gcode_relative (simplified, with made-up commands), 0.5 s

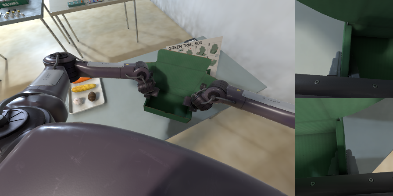R 488 -131 904, 40 0 -92, 1 -100 0, 9. L 489 124 904, 40 0 -91, 0 -100 0, 9. Base. Camera 119 21 1508, 47 16 -87, 32 -95 0

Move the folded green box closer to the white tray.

T1 G91 G1 X0.6 Y0.6 Z-46.3 A0.0 B0.0 C0.0 S8.4
T2 G91 G1 X-0.3 Y0.4 Z-46.2 A0.0 B0.0 C0.0 S8.3
